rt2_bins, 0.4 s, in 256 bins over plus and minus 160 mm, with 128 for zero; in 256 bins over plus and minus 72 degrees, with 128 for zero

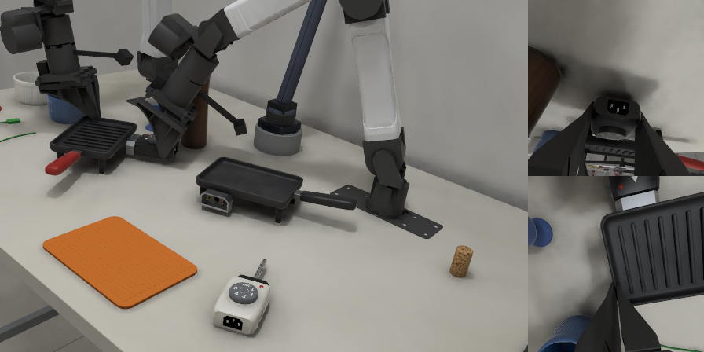R 284 -240 50, -11 17 -98, 84 55 1, 4. L 232 -83 24, 28 -41 -87, 83 56 1, 54. Camera 912 666 458, -72 -55 -42, -64 76 12

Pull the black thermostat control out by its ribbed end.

0 128 128 128 128 128 128 255 124 134 129 129 129 127 104
